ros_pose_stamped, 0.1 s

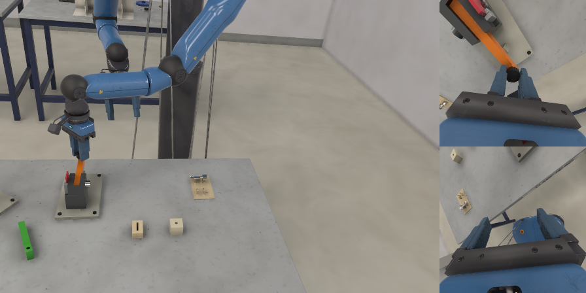R 251 -114 136, 49 29 -82, -2 -94 -35, 94. L 487 -161 113, 0 0 -100, -46 -89 0, 27. Base. Camera 1389 338 827, -84 -7 -54, -16 98 13
right_pose: {position: {x: 0.2508, y: -0.1139, z: 0.1355}, orientation: {x: -0.952, y: 0.057, z: -0.248, w: 0.170}}
right_gripper: {position: 0.0940}
left_pose: {position: {x: 0.4870, y: -0.1615, z: 0.1128}, orientation: {x: 0.972, y: -0.234, z: 0.000, w: 0.002}}
left_gripper: {position: 0.0266}
base: {forward: 0.0000, left: 0.0000, turn_left: 0.000}

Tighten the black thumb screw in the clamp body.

right_pose: {position: {x: 0.2507, y: -0.1138, z: 0.1356}, orientation: {x: -0.952, y: 0.057, z: -0.248, w: 0.170}}
left_pose: {position: {x: 0.4872, y: -0.1617, z: 0.1136}, orientation: {x: 0.967, y: -0.255, z: -0.001, w: 0.001}}
left_gripper: {position: 0.0366}
base: {forward: 0.0000, left: 0.0001, turn_left: 0.000}
